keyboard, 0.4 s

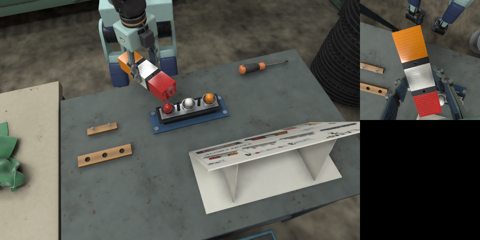R -128 568 515, 0 100 0, 69 0 72, 57. Camera 720, -3 86 50, 100 4 0

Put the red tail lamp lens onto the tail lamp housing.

> d23 r2 s8 e37 x10
